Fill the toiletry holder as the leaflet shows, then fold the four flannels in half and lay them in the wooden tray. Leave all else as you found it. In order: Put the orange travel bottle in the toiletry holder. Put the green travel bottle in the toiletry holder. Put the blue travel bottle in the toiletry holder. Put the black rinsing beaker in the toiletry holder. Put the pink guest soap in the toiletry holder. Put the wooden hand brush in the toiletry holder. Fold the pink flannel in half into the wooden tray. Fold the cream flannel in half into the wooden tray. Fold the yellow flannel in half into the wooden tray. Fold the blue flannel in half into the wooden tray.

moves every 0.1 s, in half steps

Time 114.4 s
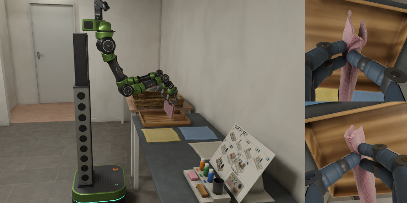C516 R549657793506600501401506491000t500497642i512511645m488511644e451618755 L540657842506600501596494527000t500496641i512479646m488480646e434618843

R574502517502502492500 L573502519501500494500
R574502517 L574502517501500494500
R574502517500500493500 L574502517502502492500
R574504517500500493500 L576502518
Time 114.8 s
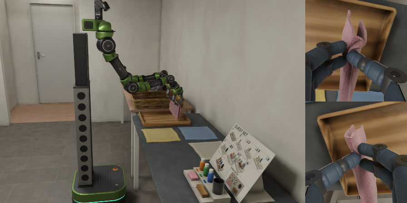C516 R562658796509600502401509492000t500497642i512511645m488511644e461612758 L553657845509600502596491526000t500496641i512479646m488480646e444613844

R571504518500500493500 L573504519501500494500
R565508516502500492500 L567508517501500494500
R557516514 L556516516500500493500
R540528508501500494500 L540528511501500491500
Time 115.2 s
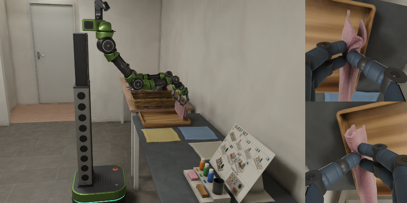C516 R574660799512599502401512492000t500497642i512511645m488511644e470606762 L565659848512599503596488526000t500496641i512479646m488480646e454606845

R523536505501500494500 L524536507
R508544502501500494500 L508544502501500494500
R500544500502500492500 L497544501501500494500
R492544498 L491544499501500494500
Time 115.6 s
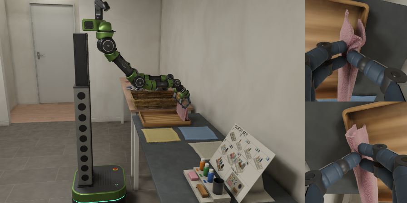C516 R577666800515599503401515492000t500497642i512511645m488511644e472603763 L568665849515599503595485526000t500496641i512480646m488480646e456604845

R484540495501500494500 L485538498502500492500
R477532495500500493500 L477534495502500492500
R471526494501500491500 L471526494502500492500
R466522494501500491500 L466522494500500493500
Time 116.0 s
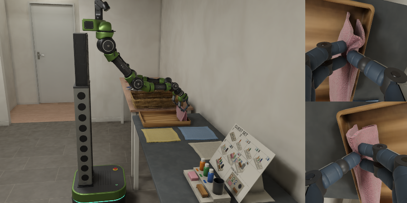C516 R575673800518598503402519492000t500497642i512511645m488511644e468607762 L566672849519598504595480526000t500497642i512480646m488480646e452608844

R462518493501500494500 L464518494501500494500
R462516493501500494500 L462516493501500494500
R462514493 L462516493t500487492
R462516493501500494500 L464516494501500494500
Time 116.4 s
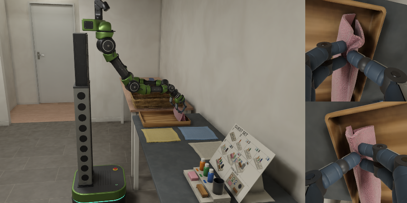C516 R569676798523597504403523492000t500497642i512511645m488511644e461612759 L560676848523597505594476526000t500497642i512480646m488480646e445613844

R462516493501500494500 L464516494501500494500
R462518493501500494500 L462518493501500494500
R463518491501500494500 L462518493501500494500
R465520492501500494500 L464520494501500494500
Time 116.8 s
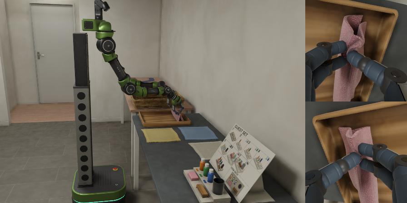C516 R563679797526596505404526492000t500497642i512511645m488511644e454616757 L554679847526596505593473525000t500497642i512480646m488480646e437617844

R466522494501500494500t500513493 L465522495500500493500
R466522494501500494500 L465524495
R466524494500500496500 L466522494501500494500
R466524494501500494500 L466524494501500494500
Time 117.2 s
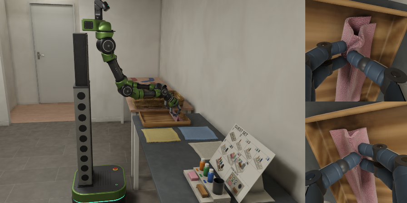C516 R557683796529595506405530493000t500497642i512511645m488511644e448619754 L549683846530595505592470525000t500497642i512480646m488480646e431620844

R468524495500500493500 L468526495501500494500
R468526495501500494500 L470526496501500494500
R471526494501500494500 L470526496501500494500
R471526494500500496500 L473524495501500494500
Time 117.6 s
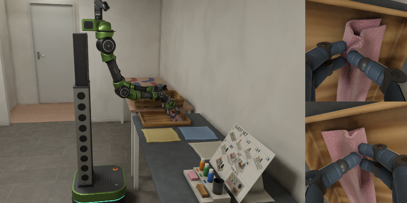C516 R553688796533594506406533493000t500497642i512511645m488511644e443621752 L544687845533594506591466525000t500497642i512480646m488480646e425622844

R473524495500500496500 L473524495
R474524496500500496500 L475524494500500496500
R474524496501500494500 L475524494500500496500
R479522496 L479524496500500496500
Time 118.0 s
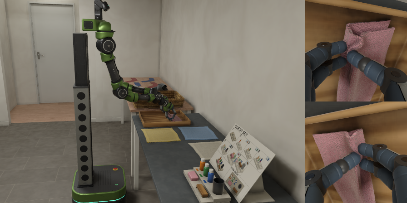C516 R549692795535593506407536493000t500497642i512511645m488511644e439623751 L540692844536593507590464525000t500497642i512480646m488480646e421623844

R482520496 L482520498
R486518496 L485516498
R488514497 L487514499
R492508498
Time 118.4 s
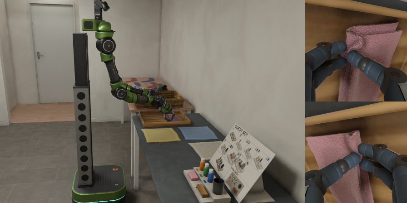C516 R546695794536593507407537493000t500497642i512511645m488511644e437623750 L537695844537593507589463525000t500497642i512480646m488480646e419624844

L494504499
hold
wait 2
Rt500512494 Lt500488493
Rt500504497i500494497m500496498 Lt500498497i500509497m500509497
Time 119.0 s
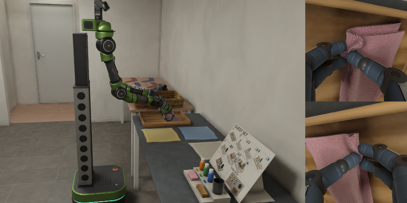C516 R546696794536593507407537493000t500497642i512511645m488511644e437623750 L537696844537593507589463525000t500497642i512480646m488480646e419624844

Rt500487502i500507500m500508501 Lt500517503i500499500m500499500
Rt500476504i500516501m500516502 Lt500526504i500493501m500492501
Rt500474504i500518502m500517502 Lt500530503i500490501m500490501
Rt500484502i500512501m500511501 Lt500519501i500493501
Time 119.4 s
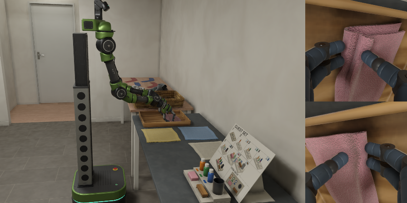C516 R546696794536593507407537493030t500477645i512523646m488524646e437623750 L537696844537593507589463525028t500520645i512475646m488475646e419624844

Rt500494500 Lt500509500
hold
hold
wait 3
R494500499499500506500t500495500i500505500m500505500 L493498500499500506500t500505500i500495500m500495500
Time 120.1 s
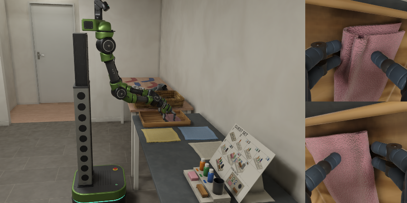C516 R546696794536593507407537493041t500471645i512528646m488528646e437623750 L537696844537593507589463525040t500529645i512472647m488472646e419624844

R488500497497500512500 L487498499499500513500
R480498497497500520500 L480498497497500520500
R476498497496500521500 L477500495496500521500i500498500
R473498498497500520500 L474500493496500518500
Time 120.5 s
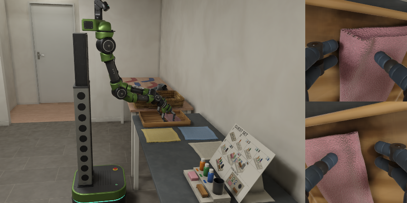C516 R542696794526596505404527493050t500466645i512533646m488533646e437623750 L534696843527596505593473526049t500534645i512468647m488467646e419624844

R473500495496498514500 L472500492496500514500
R471498494498500511500 L471500494498500511500
R471498494498500508500 L471498494498500508500
R471498494499500506500 L473498495499500506500
